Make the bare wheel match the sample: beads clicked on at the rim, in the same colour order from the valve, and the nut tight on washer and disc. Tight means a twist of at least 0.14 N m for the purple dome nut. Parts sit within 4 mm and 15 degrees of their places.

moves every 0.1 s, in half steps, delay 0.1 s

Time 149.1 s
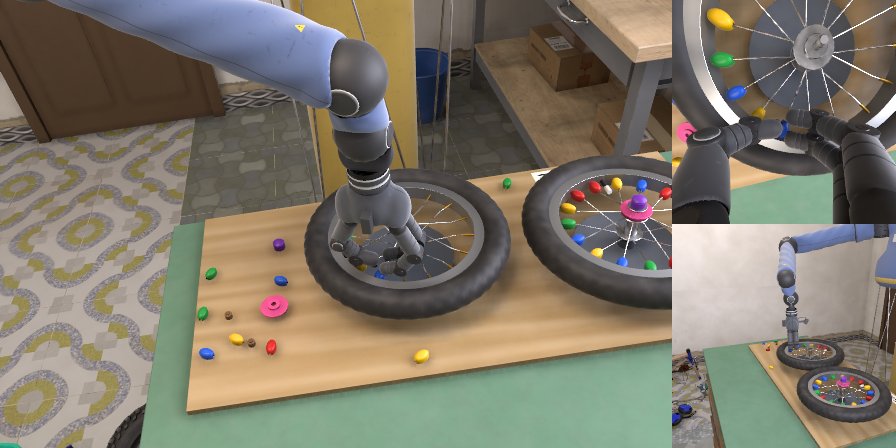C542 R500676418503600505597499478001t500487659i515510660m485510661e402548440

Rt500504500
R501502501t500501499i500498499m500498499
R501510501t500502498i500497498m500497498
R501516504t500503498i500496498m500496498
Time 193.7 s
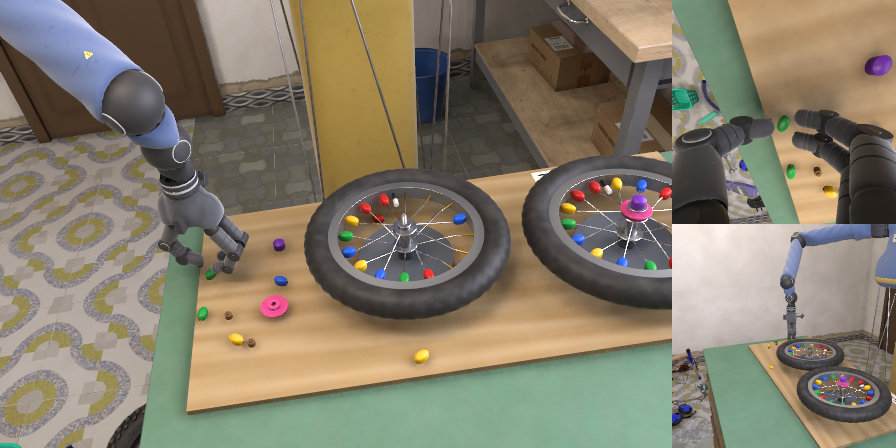C542 R422690438500600500598500482022t500477659i515521660m485521660e345537476

R503512503
R501510501
R501508501
hold
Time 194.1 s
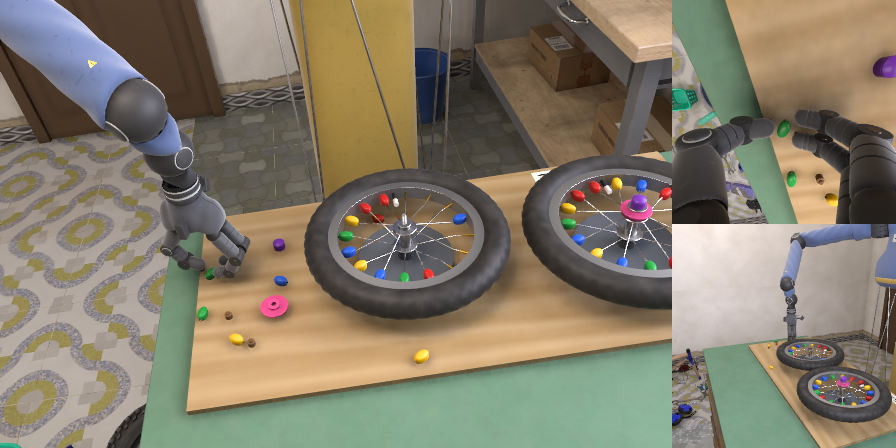C542 R422694438500600500598500482022t500477659i515521660m485521660e346539475

hold
Rt500506500i500496500m500496500
Ri500495500m500495500
Rt500506500i500495500
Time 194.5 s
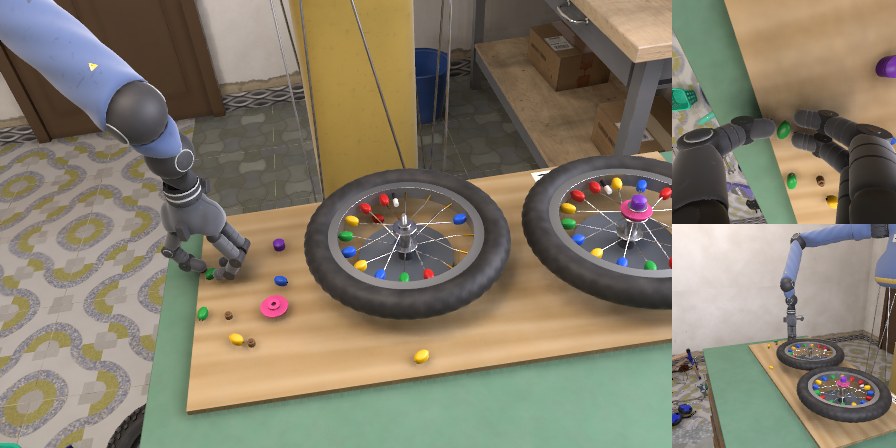C542 R422694438500600500598500482017t500480659i515519660m485519660e346539475

Rt500504500i500495500m500495500
Rt500503500i500495500m500495500
Rt500503499i500495500m500495500
Rt500499499i500495500m500501500
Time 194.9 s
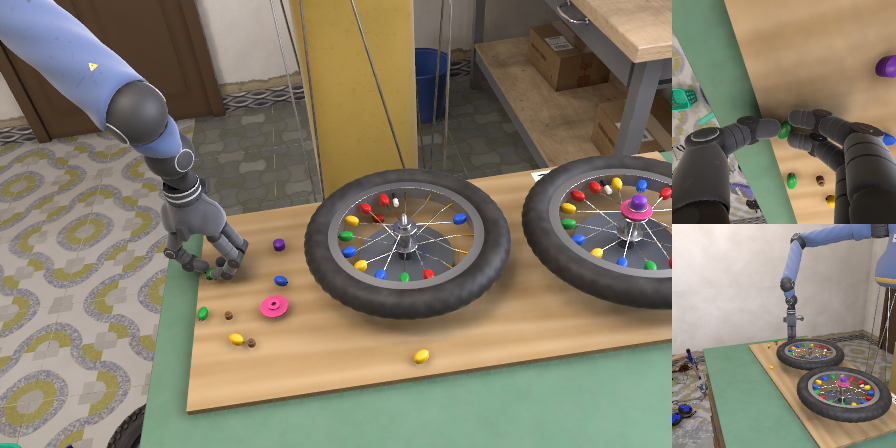C542 R422694438500600500598500482007t500484660i515513660m485515661e346539475

Ri500495500m500501499
Rt500501499i500500499m500498499
Rt500503499i500500499m500497499
Rt500505498i500499499m500495499
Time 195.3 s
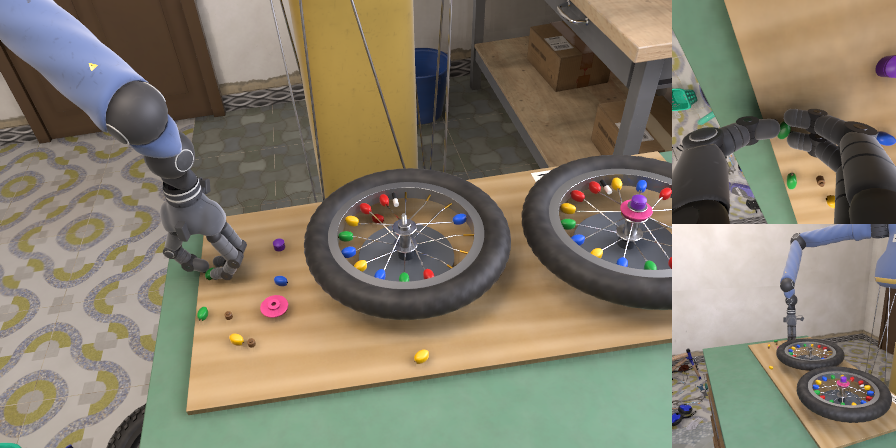C542 R422694438500600500598500482006t500484659i515510660m485515660e346539475

Ri500498499m500495498
hold
Rt500505497i500498499m500494497
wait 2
R504484502500498500500
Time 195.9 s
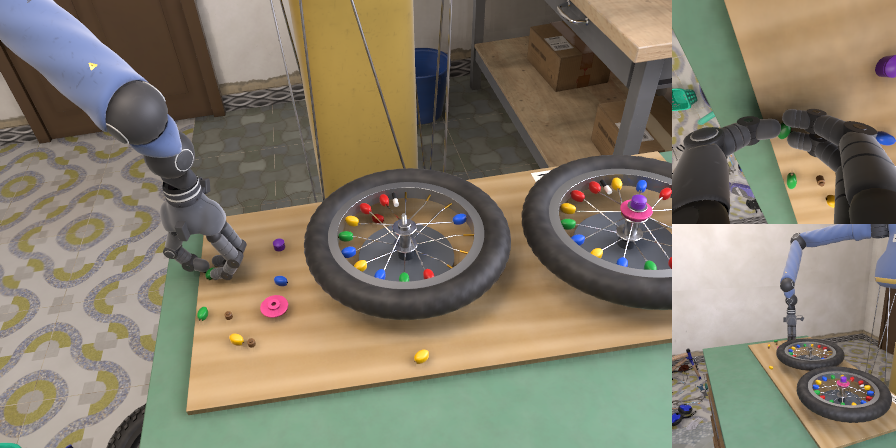C542 R422694438500600500598500482004t500485659i515507658m485515661e346539475

R511472500500496500500
R530462497500490500500
R550458492500484500500e524488473
R571454486500476500500e539484456
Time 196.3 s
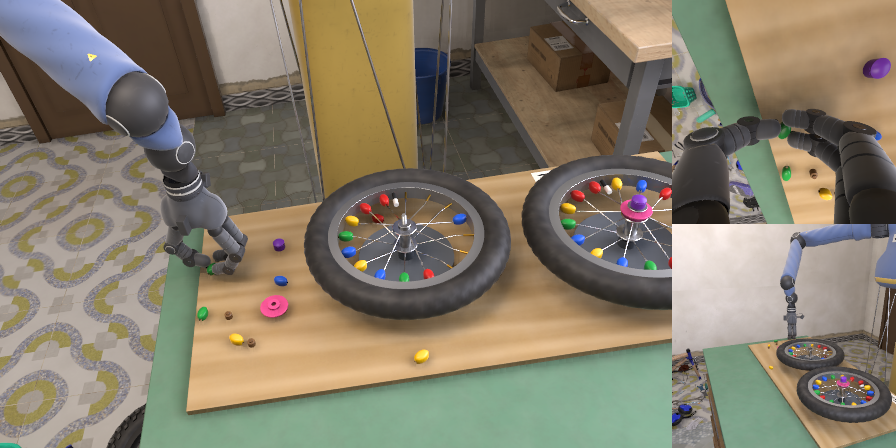C542 R425690438500600500599500486004t500485658i515507658m485515661e346538475

R587452482500470500500e552488447
R597450481501468501500e558488441
R597448481501468501500e565488440
R598450483501466501500e568484440
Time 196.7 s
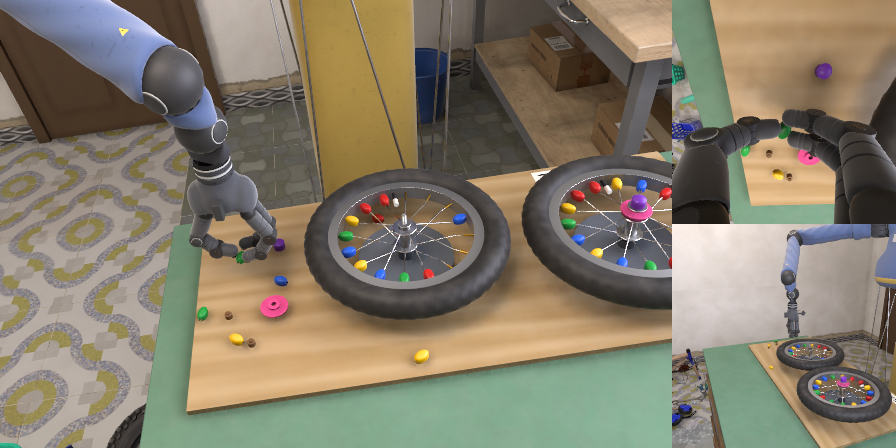C542 R439682435500600500600500503004t500485658i515507658m485515661e356534464

R600452481501466499500e570484443
R601456480501466499500e577482442
R603462479500466500500
R606474479501464501500
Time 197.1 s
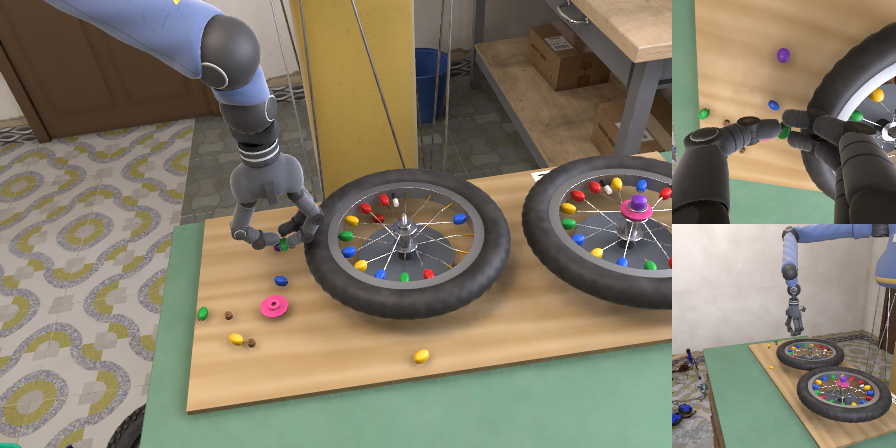C542 R462671430501600501595499530004t500485658i515507658m485515661e371530452

R608486479501464501500
R610492478500464500500e598502450
R608496479500462500500e600500455
R608496479500462500500t500504498m500493496e605498458
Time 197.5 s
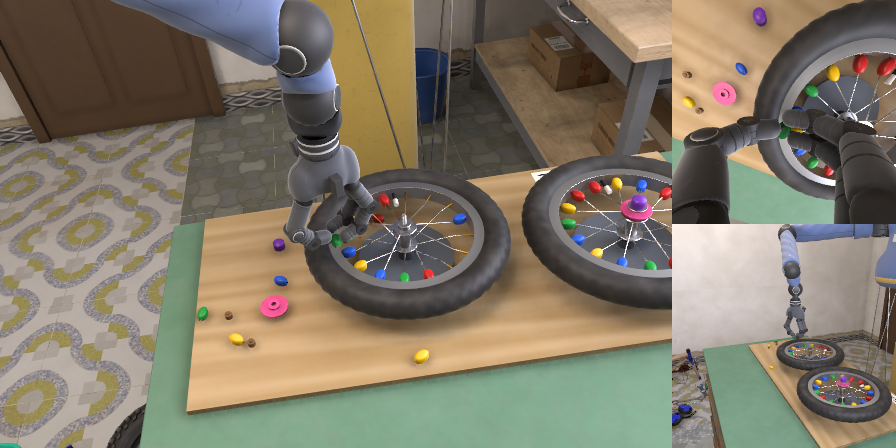C542 R485668425500600502584499554004t500485658i515507658m485515661e392530441

R610498480500464500500
R608502479500464500500
R604510480500464500500
R596512483500468500500e596508480
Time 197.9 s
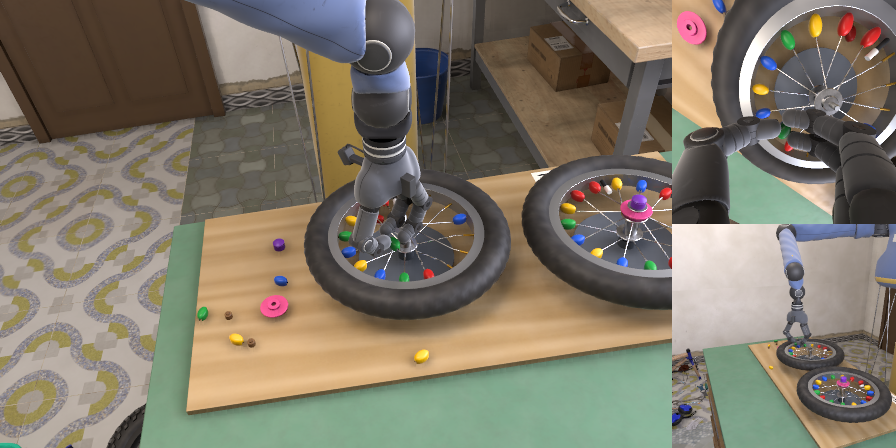C542 R507668421499600502567499574004t500485659i515507658m485515661e415530433

R581510485500472500500e587508485
R563506488499478499500e567504490
R546506493499484499500
R526502498
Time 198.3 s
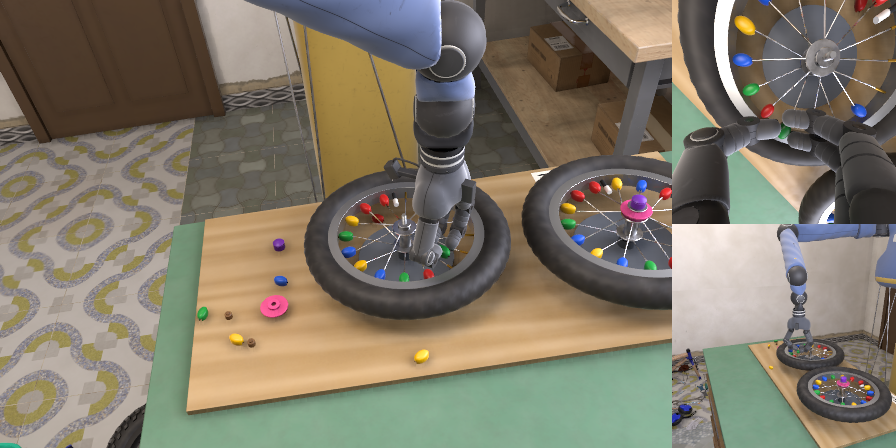C542 R525671417498600503550498587004t500485659i515507658m485515661e433531430

hold
hold
hold
R498502507494504503500
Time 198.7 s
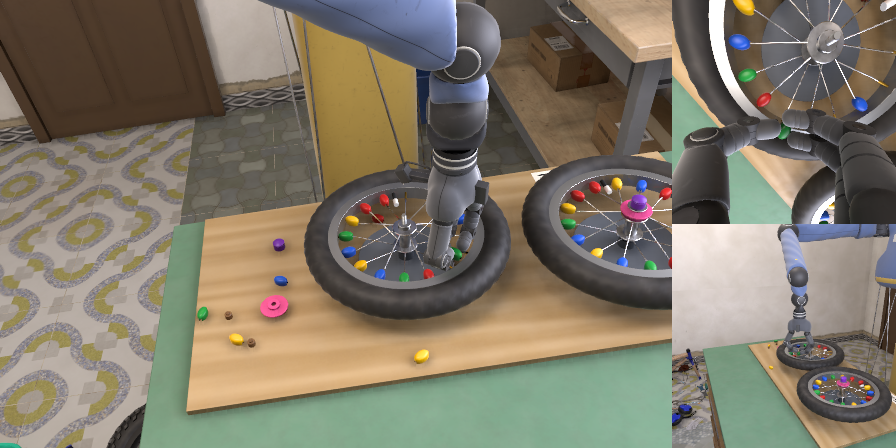C542 R528671417498600503547498588004t500485659i515507658m485515661e436531429

R494506511490510504500
R492512512491510502500
R494514508494506503500
R497518506
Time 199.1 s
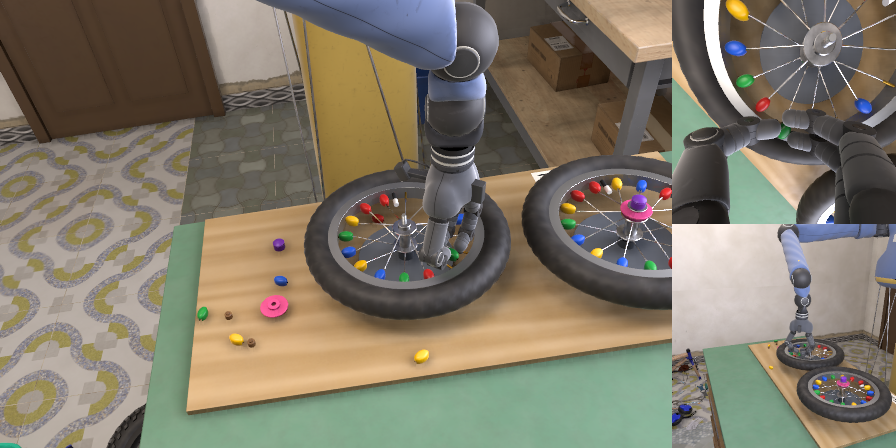C542 R527673418497600498551503586004t500485659i515507658m485515661e436532430

R500518503499502501500
R501518504
R503514503
R503508503
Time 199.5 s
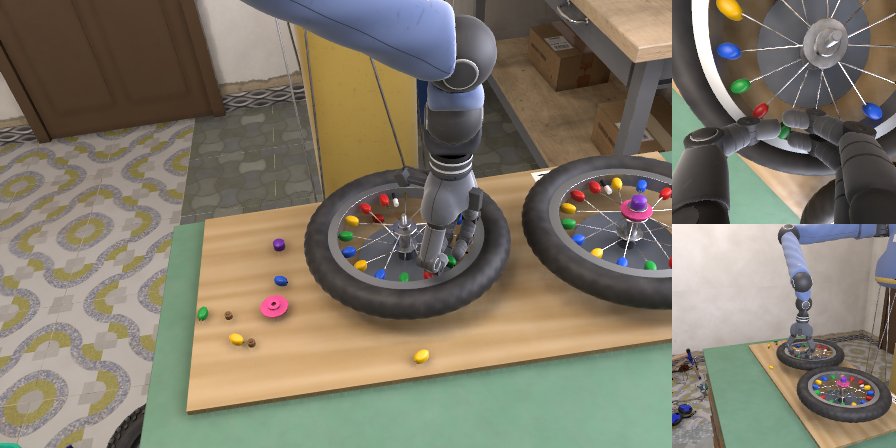C542 R526677418496600497553505585004t500485659i515507658m485515661e437535430

hold
Rm500492496
hold
Rt500503499m500494497
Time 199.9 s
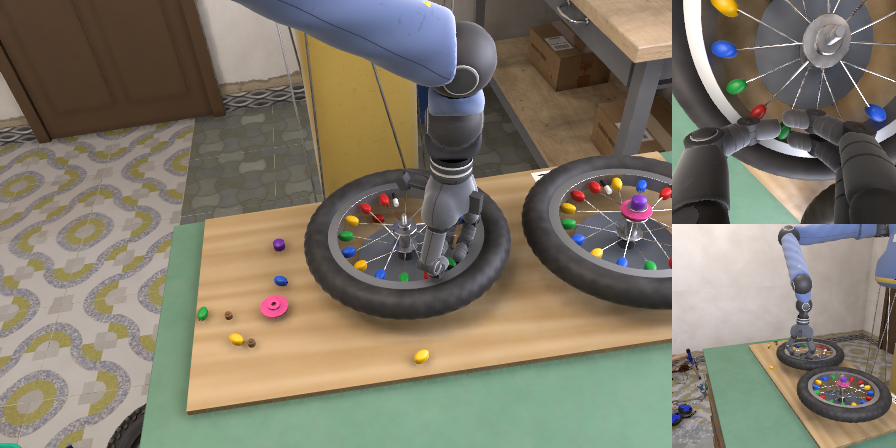C542 R526679419496600497553505585004t500485659i515507658m485515661e437536430

Rt500501500m500498499
Rt500499500i500501500m500501500
Rt500498500i500502500m500503500
Rt500496499i500504500m500504500
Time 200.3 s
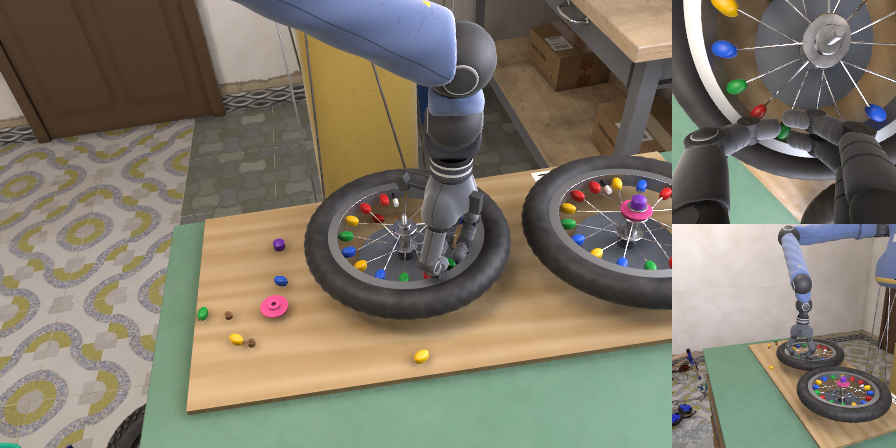C542 R526679418496600497553505585004t500484659i515507658m485515661e437536430

Rt500496500i500509501
Rm500501500
Rt500499500i500506501m500500499
R500496503i500503501
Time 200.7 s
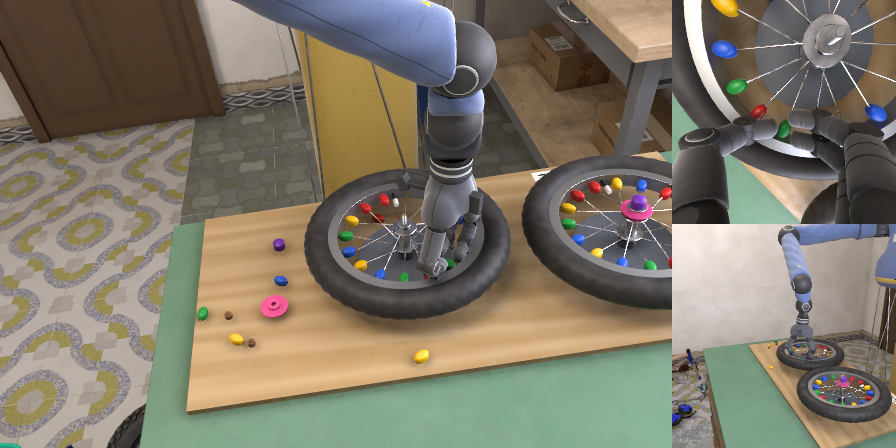C542 R526679418496600497553505585014t500480659i515515659m485519661e437536430

R500490503503504500500i500502501
R498482504508508500500
R500484506510510499500
R498490504510510499500
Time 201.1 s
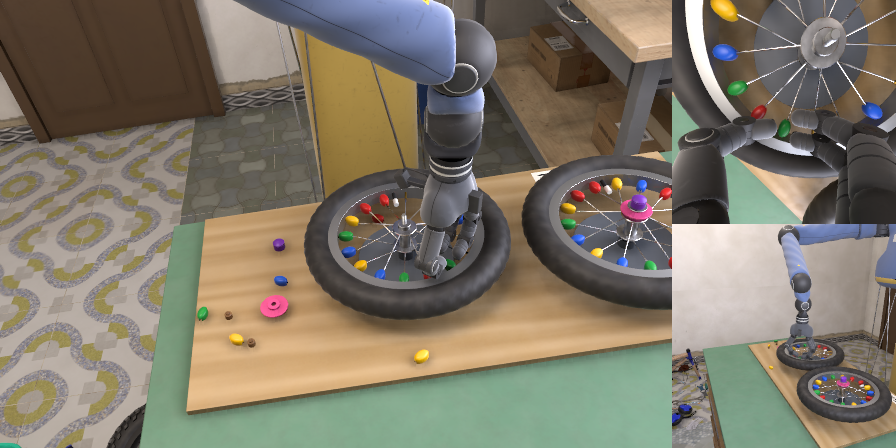C542 R526677419496600500555502584015t500480658i515518660m485518660e437536430

hold
hold
hold
R503498503t500505500i500495500m500495500
hold
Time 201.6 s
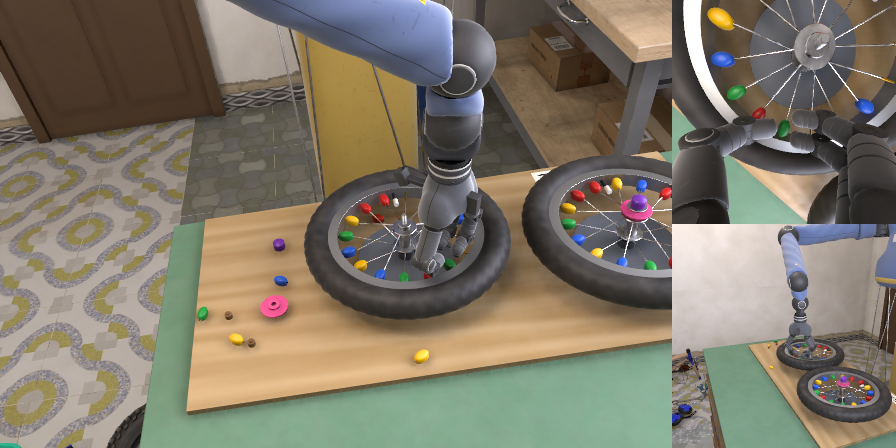C542 R525676419496600504559499581015t500480658i515518660m485518660e436536430

Rt500505500i500495500m500495500
Rt500504500i500495500m500495500
Rt500503500i500495500m500495500
Rt500503500i500495500m500495500
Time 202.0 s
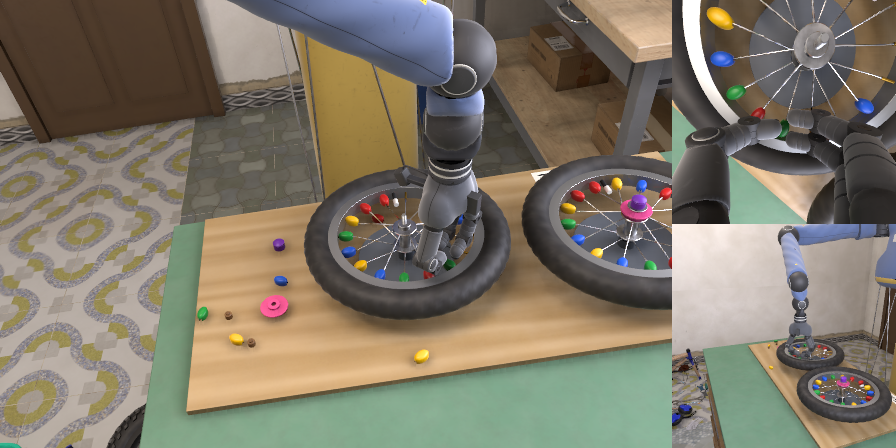C542 R526676419496600504558499581004t500486659i515512660m485513660e436536430

Rt500504500i500496500m500496500
Rt500504500m500497500
R500502503t500501499i500499499m500499499
R500510503t500502498i500497498m500497498
